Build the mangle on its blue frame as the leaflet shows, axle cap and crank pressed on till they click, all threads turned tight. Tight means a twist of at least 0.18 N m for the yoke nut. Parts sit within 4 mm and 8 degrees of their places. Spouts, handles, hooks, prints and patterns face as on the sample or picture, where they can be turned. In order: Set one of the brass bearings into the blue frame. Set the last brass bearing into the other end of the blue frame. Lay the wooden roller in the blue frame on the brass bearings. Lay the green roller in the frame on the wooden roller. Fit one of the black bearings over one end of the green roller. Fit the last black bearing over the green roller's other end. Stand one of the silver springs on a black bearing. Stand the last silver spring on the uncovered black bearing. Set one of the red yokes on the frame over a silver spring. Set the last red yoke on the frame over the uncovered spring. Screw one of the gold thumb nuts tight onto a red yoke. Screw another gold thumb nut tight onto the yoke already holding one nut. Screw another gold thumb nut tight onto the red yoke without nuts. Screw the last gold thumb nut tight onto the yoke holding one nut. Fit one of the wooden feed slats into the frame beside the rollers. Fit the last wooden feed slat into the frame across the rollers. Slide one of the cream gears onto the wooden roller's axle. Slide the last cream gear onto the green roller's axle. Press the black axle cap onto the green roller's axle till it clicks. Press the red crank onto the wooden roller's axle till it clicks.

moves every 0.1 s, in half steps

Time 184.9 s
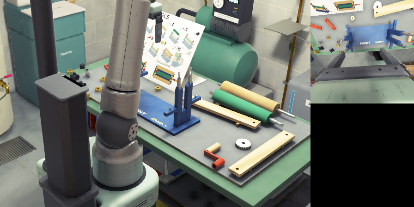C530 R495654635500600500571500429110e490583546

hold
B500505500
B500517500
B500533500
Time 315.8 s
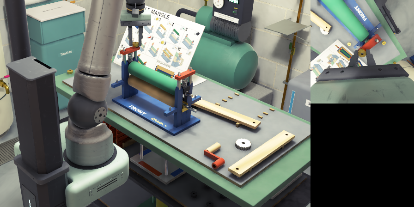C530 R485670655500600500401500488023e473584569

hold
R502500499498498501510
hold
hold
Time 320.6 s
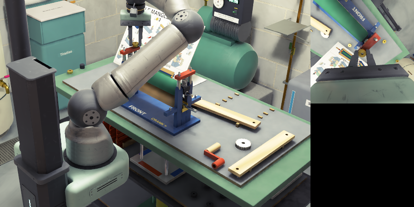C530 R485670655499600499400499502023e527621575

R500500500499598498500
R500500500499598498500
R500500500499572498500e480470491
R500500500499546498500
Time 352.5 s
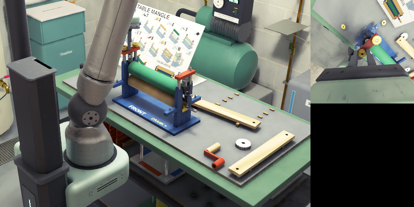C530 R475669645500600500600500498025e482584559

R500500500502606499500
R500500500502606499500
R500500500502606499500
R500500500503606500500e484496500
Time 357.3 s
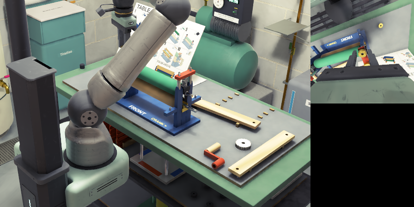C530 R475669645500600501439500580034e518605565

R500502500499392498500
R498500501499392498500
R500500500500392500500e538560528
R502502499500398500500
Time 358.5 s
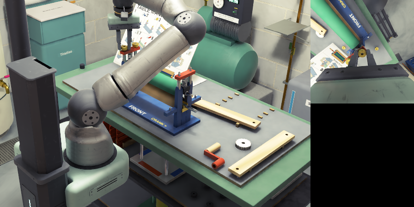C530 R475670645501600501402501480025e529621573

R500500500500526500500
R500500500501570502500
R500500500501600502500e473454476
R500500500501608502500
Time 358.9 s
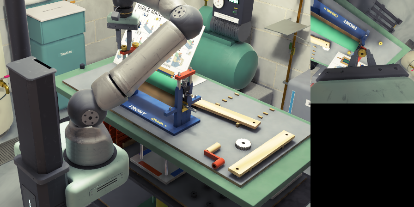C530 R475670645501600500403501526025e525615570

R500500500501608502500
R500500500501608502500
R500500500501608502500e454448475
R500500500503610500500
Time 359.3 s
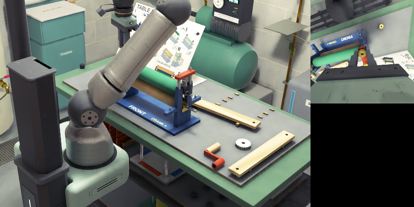C530 R475670645501600500454500589025e515603564

R500500500503610500500
R500500500503608500500e441456481
R500500500503608500500
R500500500503608500500
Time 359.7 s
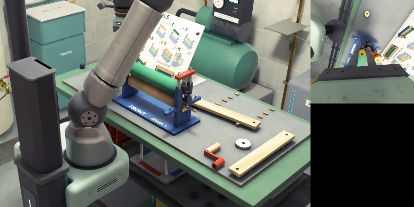C530 R475670645500600500526500597025e502592560

R500500500502608499500
R500500500502608499500e435468493
R500500500502608499500
R500500500502608499500
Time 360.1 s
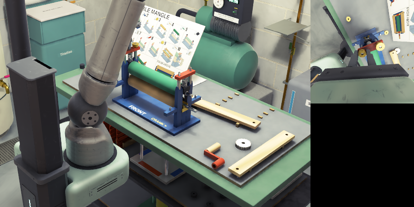C530 R475670645500600500593500536025e487585559

R500500500502608499500
R500500500502610499500e459488500
R501500502502608499500
R501500502502608499500
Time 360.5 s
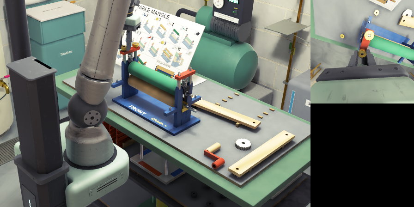C530 R475670645500600500589500455025e478582559

R501500502502608499500
R501500502502610499500
R501500502500608500500
R500500500500608500500
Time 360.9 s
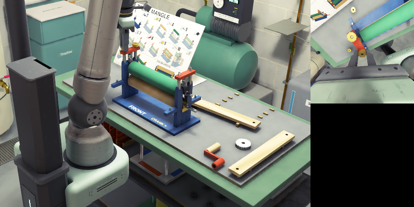C530 R475670645500600500526500404025e472581559

R500500500502608499500
R500500500500610500500e493498501
R500500500500610500500
R502500499500610500500
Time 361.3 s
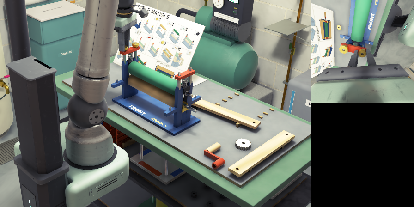C530 R475670645500600500446500416025e469581559

R502500499500608500500
R500500500500608500500
R500500500500584500500
R500500500500540500500
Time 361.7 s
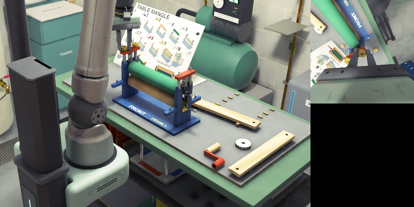C530 R475670645500600500403500476025e467581560

R500500500500510500500
hold
hold
R500500500500500500510
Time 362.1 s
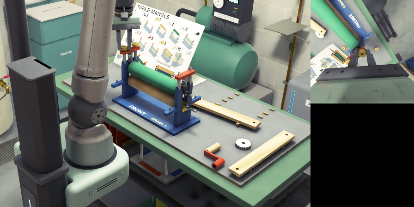C530 R475670645500600500402500481025e467581560

R500500500500500500509
hold
hold
R500500500500476500500
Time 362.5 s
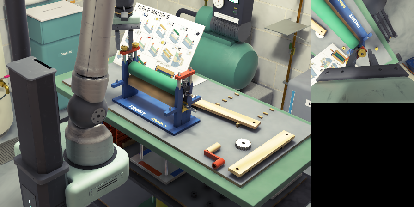C530 R475670645500600500402500481034e467581560

R500500500500434500500
R500500500500406500500e510502497
R502500499500400500500
R502500499500400500500
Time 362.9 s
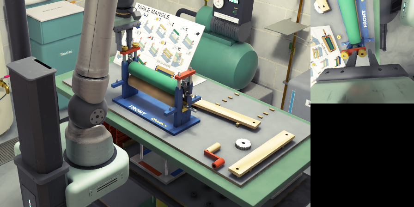C530 R475670645500600500431501427034e469581559

R500500500500398500500
R500502500500396500500
R500500500499398498500e517502499
R500500500499398498500
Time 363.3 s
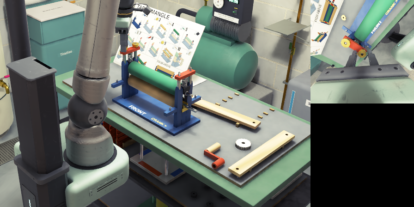C530 R475670645500600500503500400034e471581559

R501500502500398500500
R498500501500398500500
R500500500500398500500e522504498
R502500499499398498500
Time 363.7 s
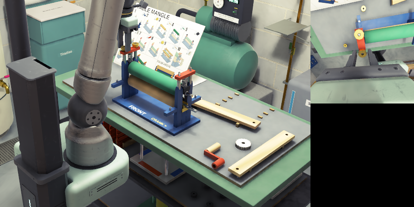C530 R475670645500600501573500432034e475582559

R502500499499398498500
R498500501500398500500e533508499
R500500500500398500500
R502500499500398500500
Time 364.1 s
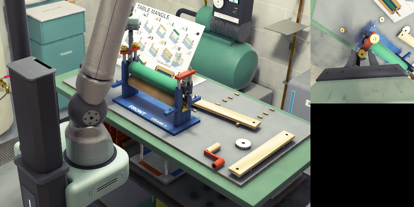C530 R475670645500600501600500503034e482583558

R497500500499398498500e551518503
R500500500499398498500
R501500502500398500500
R500500500500398500500
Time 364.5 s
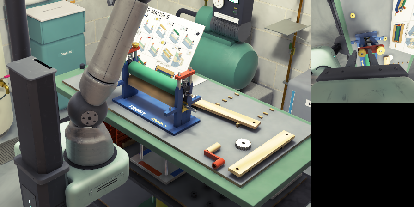C530 R475670645500600501568499573034e493588559

R500502500499398498500e567536510
R500502500499398498500
R500500500500400500500
R500500500500400500500
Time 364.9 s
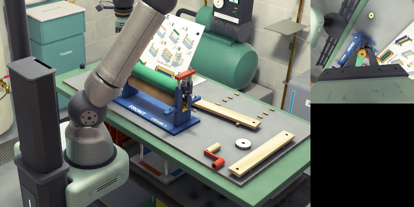C530 R475670645500600501496499600034e508596561

R500500500499398498500
R498500501499398498500e553552522
R500500500500398500500
R502502499500422500500
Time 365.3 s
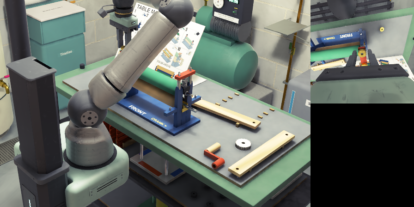C530 R475670645500600501427500568034e519607566

R499502498500464500500
hold
R500500500
hold
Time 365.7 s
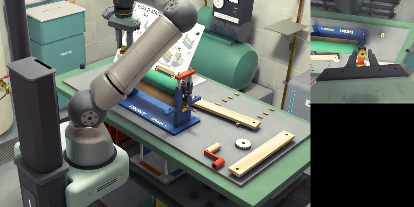C530 R475670645500600501417500555034e521609566

R500500500500500500466
hold
hold
hold
R500500500500524500500
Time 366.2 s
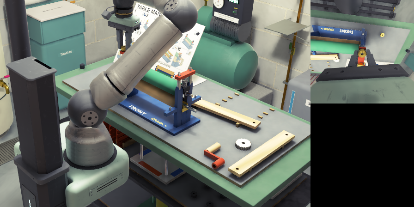C530 R475670645500600501417500555025e521609566

R500500500500566500500
R500500500500594500500e459456484
R500500500500602500500
R500500500500602500500
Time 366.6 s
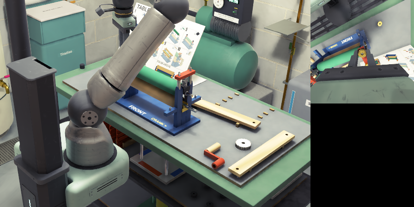C530 R475670645501600501465500594025e513601563

R500500500501602502500
R500500500501602502500
R500500500501602502500
R500500500501602502500e441466491
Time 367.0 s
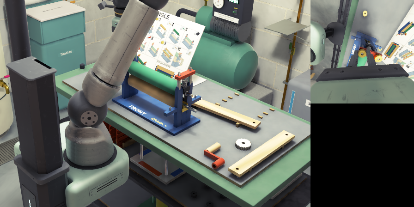C530 R475670645500600500542500591025e499591560

R500500500500602500500
R500500500500602500500
R500500500500602500500e445478495
R500500500501602502500
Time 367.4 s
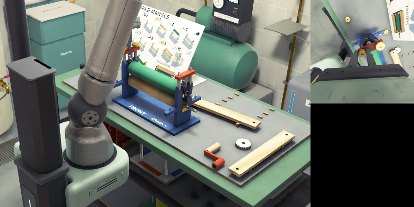C530 R475670645500600500594500534025e486585559

R500500500503602500500
R500500500502602499500
R500500500500602500500e473494501
R500500500500602500500
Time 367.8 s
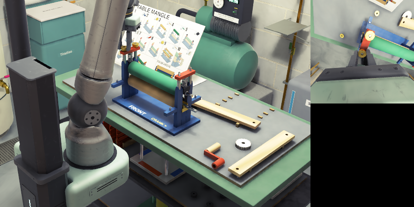C530 R475670645500600500591500458025e477582559

R500500500500602500500
R500500500501602502500
R500500500503602500500
R500500500503602500500
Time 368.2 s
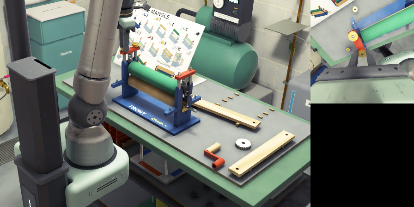C530 R475670645500600500534500406025e472581559

R500500500503602500500
R500500500503602500500
R500500500503602500500
R500500500503602500500e496498498
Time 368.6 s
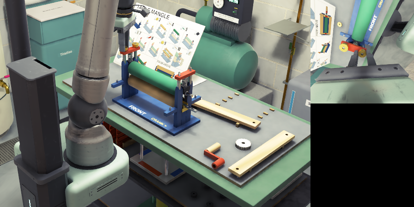C530 R475670645500600500457500410025e469581560

R500500500503602500500
R500500500502602499500
R500500500502602499500
R500500500502580499500
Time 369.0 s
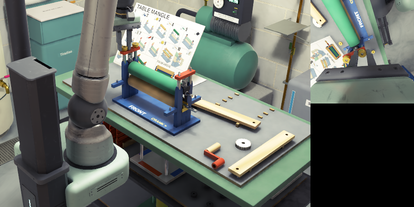C530 R475670645500600500406500467025e468581560

R500500500502536499500
R500500500502508499500
hold
hold
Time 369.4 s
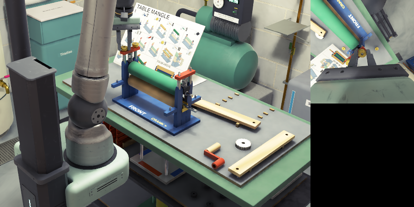C530 R475670645500600500402500482025e468581560

R500500500502500499510
R500500500502500499509
hold
hold
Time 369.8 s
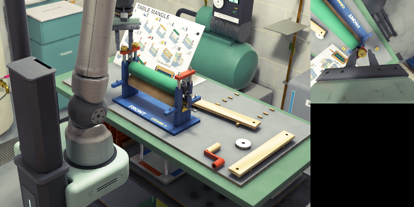C530 R475670645500600500402500483034e468581560

R501500502500476500500
R500500500500434500500
R500500500500408500500
R500500500500400500500
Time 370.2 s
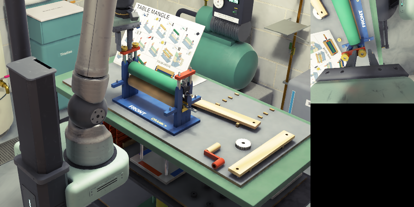C530 R475670645500600500423500436034e468581560

R500500500500398500500
R500500500500398500500e514502499
R500500500499398498500
R503500500499398498500
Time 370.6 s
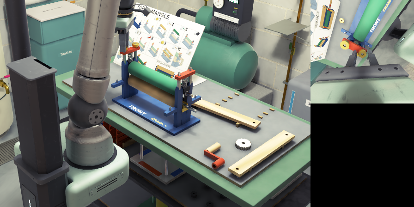C530 R475670645501600500491500400034e471581560

R500500500500398500500
R500500500500398500500
R500500500500398500500e520504497
R500500500500398500500
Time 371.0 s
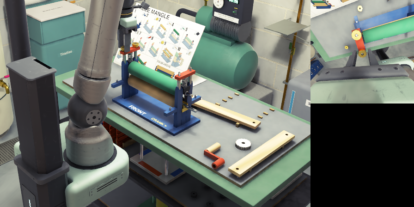C530 R475670645500600501564500423034e474581559

R502500499499398498500
R497500500499398498500
R498500501500398500500e533508499
R500500500500398500500
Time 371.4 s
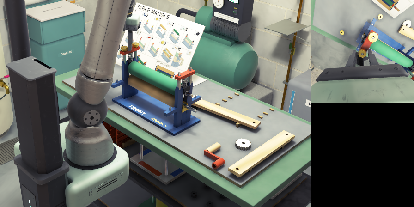C530 R475670645500600501600500491034e479583559

R502502499500398500500
R500502500499398498500e550516501
R501500502499398498500
R500500500500398500500
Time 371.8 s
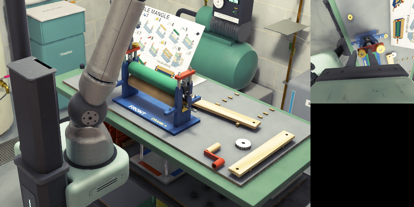C530 R475670645500600501576499565034e489586559

R499500498500398500500
R502500499499398498500e566534509
R501500502499398498500
R500500500500398500500
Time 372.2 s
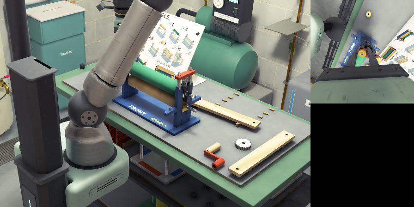C530 R475670645501600501508499600034e503593561

R497500500500398500500
R500502500500400500500
R501502502499400498500e556552522
R500500500499398498500
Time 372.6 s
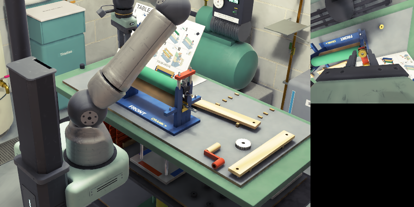C530 R475670645501600501435500576034e516603564

R498500501500422500500
R500500500500464500500
hold
hold
